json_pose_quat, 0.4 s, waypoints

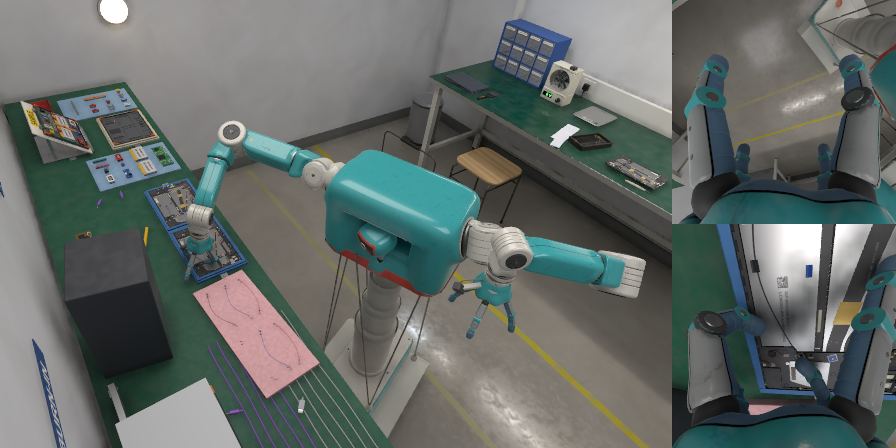R 351 -546 16, 5 -14 -99, -31 94 -15, 44, tips 0 -32 112, 95 0 110, 0 26 107, -92 0 112. L 269 343 338, 0 0 -100, 0 -100 0, 126, tips 0 73 123, 73 0 123, 0 -73 123, -73 0 123. Base. Camera 1032 364 1181, -65 -37 -67, -55 84 7
{"right": {"position": [0.351, -0.546, 0.016], "rotation": [0.016, -0.158, 0.985, -0.073], "gripper": 0.044, "thumb": [0.000, -0.032, 0.112], "index": [0.095, 0.000, 0.110], "middle": [0.000, 0.026, 0.107], "ring": [-0.092, 0.000, 0.112]}, "left": {"position": [0.269, 0.343, 0.338], "rotation": [0.001, 1.000, 0.000, 0.000], "gripper": 0.126, "thumb": [0.000, 0.073, 0.123], "index": [0.073, 0.000, 0.123], "middle": [0.000, -0.073, 0.123], "ring": [-0.073, 0.000, 0.123]}, "base": [0.000, 0.000, 0.000]}

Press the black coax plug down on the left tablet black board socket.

{"right": {"position": [0.355, -0.532, 0.041], "rotation": [0.011, -0.175, 0.982, -0.074], "gripper": 0.032, "thumb": [0.000, -0.022, 0.111], "index": [0.096, 0.000, 0.108], "middle": [0.000, 0.022, 0.111], "ring": [-0.095, 0.000, 0.109]}, "left": {"position": [0.271, 0.341, 0.339], "rotation": [0.000, 1.000, 0.000, -0.001]}}
